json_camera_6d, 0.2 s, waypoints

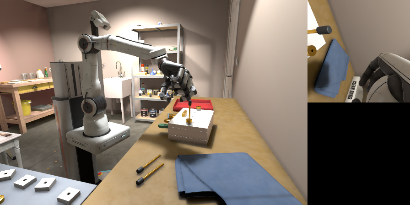R 84 -5 691, -26 83 -49, 90 2 -44, 20, tips 24 38 155, 24 96 156, 9 62 105, -14 57 94, -30 55 84. Base. Camera 385, -2 -97 -24
{"arm": {"position": [0.084, -0.005, 0.691], "rotation": [0.358, 0.555, 0.751, 0.896, 0.022, -0.444], "gripper": 0.020, "thumb": [0.024, 0.038, 0.155], "index": [0.024, 0.096, 0.156], "middle": [0.009, 0.062, 0.105], "ring": [-0.014, 0.057, 0.094], "little": [-0.030, 0.055, 0.084]}, "base": [0.000, 0.000, 0.000]}

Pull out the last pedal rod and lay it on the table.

{"arm": {"position": [0.113, -0.019, 0.735], "rotation": [0.272, 0.680, 0.680, 0.916, 0.034, -0.400], "gripper": 0.020, "thumb": [0.024, 0.038, 0.155], "index": [0.023, 0.096, 0.156], "middle": [0.009, 0.062, 0.105], "ring": [-0.014, 0.057, 0.094], "little": [-0.030, 0.055, 0.084]}, "base": [0.000, 0.000, 0.000]}
